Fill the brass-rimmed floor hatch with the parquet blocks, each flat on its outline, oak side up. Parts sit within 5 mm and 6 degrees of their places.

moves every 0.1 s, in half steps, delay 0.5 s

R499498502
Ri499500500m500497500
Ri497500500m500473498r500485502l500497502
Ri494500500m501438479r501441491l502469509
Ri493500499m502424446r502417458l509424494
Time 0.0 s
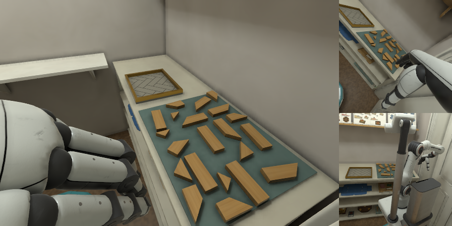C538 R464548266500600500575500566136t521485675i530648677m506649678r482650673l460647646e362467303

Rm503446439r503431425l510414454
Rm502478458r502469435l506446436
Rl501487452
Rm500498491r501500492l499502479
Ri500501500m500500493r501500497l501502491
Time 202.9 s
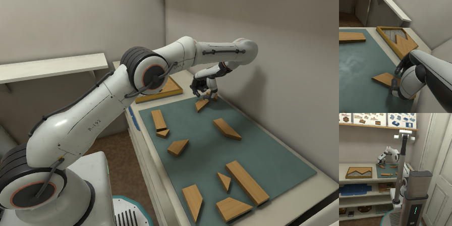C538 R540608424500600499430501571006t524546655i525586657m509561605r486557594l470555585e481538346

R499508497
R499504497
R499502497
hold
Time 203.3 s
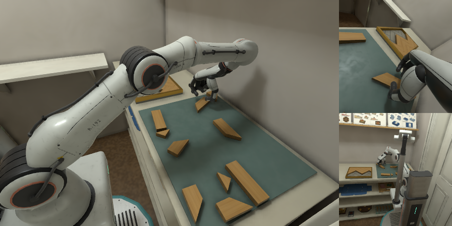C538 R539609423500600500430500571025t523534655i523599656m509562605r486557594l470555585e481537346

hold
hold
R500498496500494500500
R499498493500490500500
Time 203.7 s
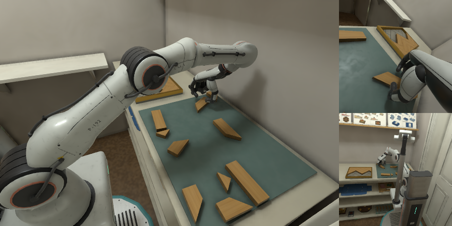C538 R540610423500600500430500571026t523533655i523600656m509562605r486557594l470555585e481538346

R499504493500490500500
R499510493500490500500
R500518496
R499520497
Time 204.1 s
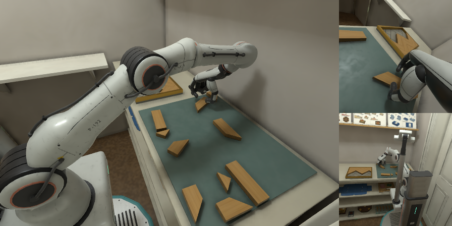C538 R540611423500600500428500570026t523533655i523600656m509562605r486557594l470555585e481538346

R499514497
R499510497
R499506497
hold
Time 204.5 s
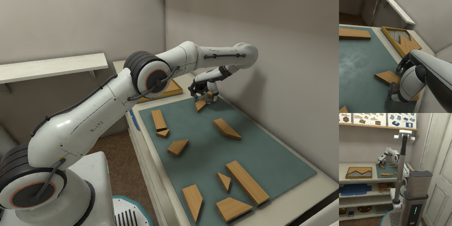C538 R540613422500600500424500565026t523533655i523600656m509562605r486557594l470555585e482541347

hold
Rt501505500i500497500
Rt501507500i500495500
Ri501495500
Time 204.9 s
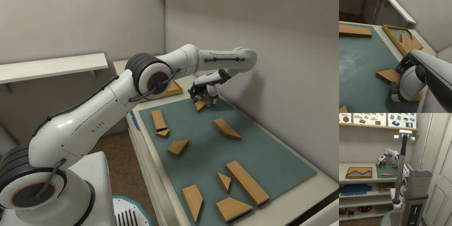C538 R540616422500600500424500565026t523533655i523600656m509562605r486557594l470555585e483542347

Rt500501499i500498499
Rt500503498i501497498m500500498r500500498l500500498
R499492497i500496498m500500496r500500496l500501497
R499486497l500501497
R499476497m500500497r500501497l501501497
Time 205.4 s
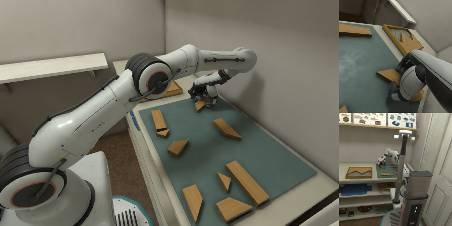C538 R540616422500600500424500565021t524537655i524597657m509562605r486557594l470555585e483542347

R499468497t501504499i501496499m500500497r500501498
R499468497t501505499i501495499m500500497r500501497l501500498
R499472497
R499482497t500507498i501494498m500501497r499501498l500500498
R499490497
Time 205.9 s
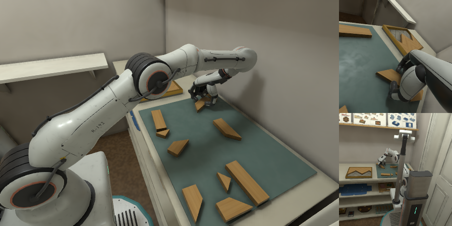C538 R540614422500600500424500565021t524537654i524596656m509562602r486557590l469556581e482541347

Rt500508497i501492497m500501498r499501498l500501498
hold
Rt501509497i501491497m500500498r500501498l500501498
hold
